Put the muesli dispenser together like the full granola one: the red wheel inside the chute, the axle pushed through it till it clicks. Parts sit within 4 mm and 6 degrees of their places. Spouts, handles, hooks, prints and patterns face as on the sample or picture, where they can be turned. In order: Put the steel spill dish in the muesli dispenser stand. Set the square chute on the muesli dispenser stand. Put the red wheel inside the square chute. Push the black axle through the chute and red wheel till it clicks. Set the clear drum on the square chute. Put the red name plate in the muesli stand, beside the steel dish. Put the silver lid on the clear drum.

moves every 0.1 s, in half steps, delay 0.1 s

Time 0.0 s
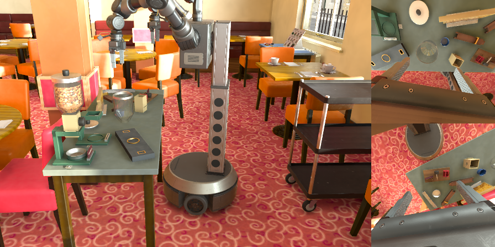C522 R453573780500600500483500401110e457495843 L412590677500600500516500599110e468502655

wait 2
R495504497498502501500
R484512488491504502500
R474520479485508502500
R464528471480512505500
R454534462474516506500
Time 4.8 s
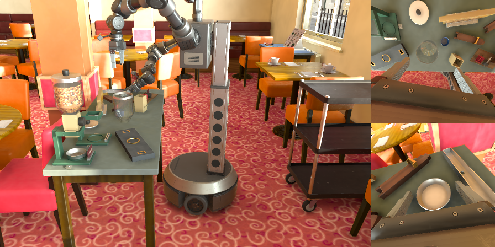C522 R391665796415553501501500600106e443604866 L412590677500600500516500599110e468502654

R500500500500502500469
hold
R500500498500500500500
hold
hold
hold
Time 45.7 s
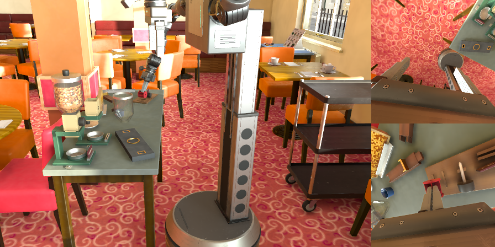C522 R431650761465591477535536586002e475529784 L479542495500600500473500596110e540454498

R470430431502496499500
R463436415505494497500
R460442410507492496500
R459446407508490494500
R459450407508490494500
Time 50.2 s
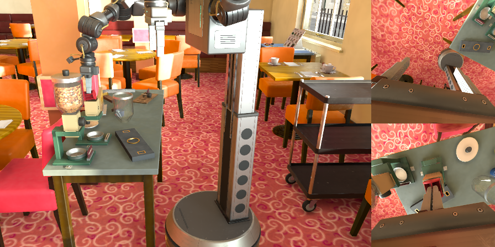C522 R391608607493600500495500600002e425515656 L479543495500600500473500596110e540454498

R506516501500500518500
R508522500498500518500
R508528500498500516500
R506534501499500512500
R504538501
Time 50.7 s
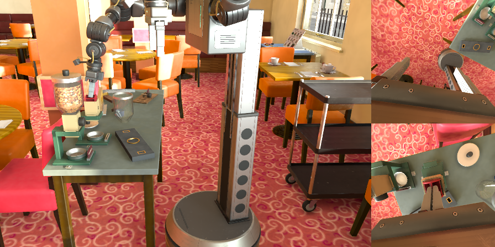C522 R392613607479598499496500600002e423517660 L479542495500600500473500596110e540454498

R502538500
R500532500
R500526500
R500518500
R500512502
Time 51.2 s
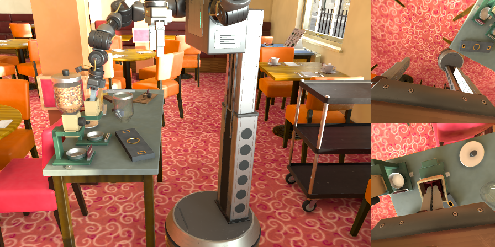C522 R392621607477597499495500600002e424523659 L479542495500600500473500596110e540454498

hold
R500500500
hold
hold
R500498500500500500511
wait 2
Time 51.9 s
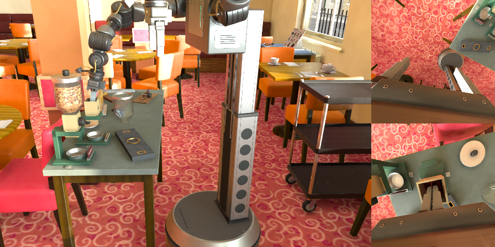C522 R392622607477597499495500600008e424524658 L479542495500600500473500596110e540454498

hold
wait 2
R500474500
R501446502
R501434511
R508444525
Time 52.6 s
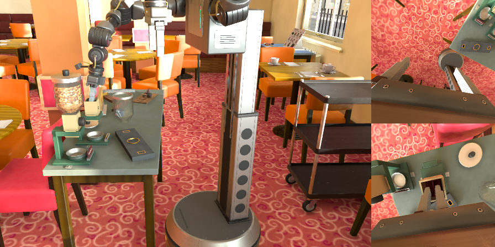C522 R392616607477597499495500600013e423521659 L479543495500600500473500596110e540454498

R520464554500502500500
R529482581
R536500604500504498500e474482597 Le498500500
R539510610500506498540
R540518613500506500540
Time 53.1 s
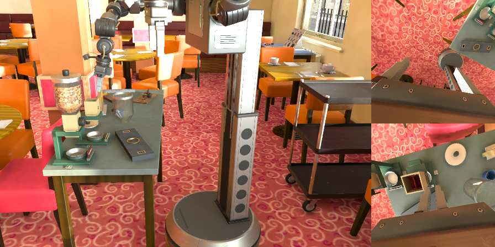C522 R398610625477597499497500600013e418513676 L479542495500600500473500596110e540454498

R541522611502506500540
R541522611502506500537
R540520613502506500500
R538520614500506500500e504508600
R536520612500506500500e509508597
